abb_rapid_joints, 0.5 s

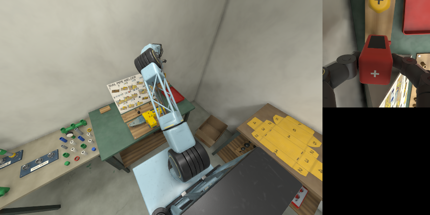R joints 4 62 -39 57 36 69 146, 898 -316 186, 5 -3 -100, -100 7 -5, 35, tips 0 -30 175, 30 95 176, 0 28 177, -30 94 177. Torso joints 539. Base. Camera 6 164 875, 55 -32 -77, -51 -86 0
MoveAbsJ [3.7,61.9,-39.0,56.7,36.2,68.7,146.3], vmax, fine, tool0;
g_MoveTo 35.1;
Set_thumb [0.0,-30.4,174.5];
Set_index [30.3,94.9,176.3];
Set_middle [0.0,28.0,177.1];
Set_ring [-30.3,94.1,176.6];
Set_torso [539.0];
Set_base [0.0,0.0,0.0];

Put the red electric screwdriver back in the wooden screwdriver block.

MoveAbsJ [3.7,62.1,-39.0,56.7,36.3,68.5,146.2], vmax, fine, tool0;
g_MoveTo 40.5;
Set_thumb [0.0,-34.1,174.8];
Set_index [30.3,94.8,176.4];
Set_middle [0.0,31.4,177.4];
Set_ring [-30.3,94.0,176.7];
